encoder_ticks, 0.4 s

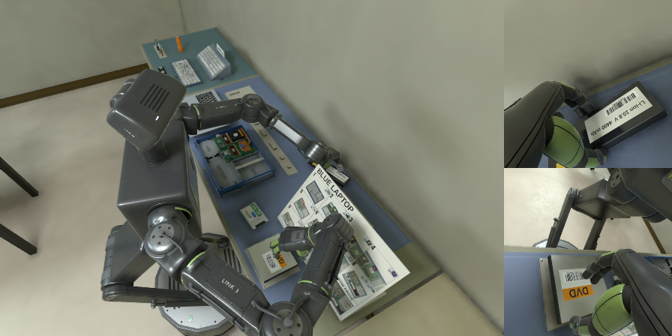R joints 98 52 -107 102 128 -90 -110, 352 -223 896, 0 0 -100, -91 41 0, 56, tips 15 11 124, 24 82 126, 6 83 125, -10 40 66, -22 39 60. L joints 80 19 -96 71 -140 78 -86, 645 141 823, 8 6 -100, -85 -52 -10, 53, tips 15 -11 125, 24 -78 126, 6 -79 125, -10 -40 66, -21 -39 59. Torso joints 367. Base. Camera 188 -532 1737, 11 63 -77, 98 -20 -2
3167,2636,827,3212,3506,1020,798,56,15,11,124,24,82,126,6,83,125,-10,40,66,-22,39,60,2961,2267,953,2856,460,2932,1071,53,15,-11,125,24,-78,126,6,-79,125,-10,-40,66,-21,-39,59,367,0,0,2048

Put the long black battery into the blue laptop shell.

3167,2637,827,3212,3506,1020,798,56,15,11,124,24,83,126,6,83,126,-10,40,65,-22,39,60,2961,2267,953,2856,460,2932,1072,35,17,-43,117,23,-63,122,5,-63,121,-10,-40,60,-20,-40,54,367,0,0,2048
